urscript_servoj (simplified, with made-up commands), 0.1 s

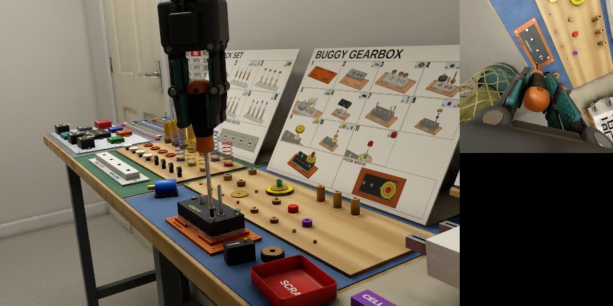R joints 93 44 90 114 -88 -91 -135, 664 -112 198, 1 0 -100, 43 -90 0, 30. Torso joints 709. Camera 213 -556 291, 73 64 -24, 65 -76 -6
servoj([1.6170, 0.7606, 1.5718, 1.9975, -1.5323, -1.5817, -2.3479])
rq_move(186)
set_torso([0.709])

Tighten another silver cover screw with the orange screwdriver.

servoj([1.6102, 0.7549, 1.5743, 1.9998, -1.5394, -1.5834, -1.9388])
rq_move(207)
set_torso([0.710])
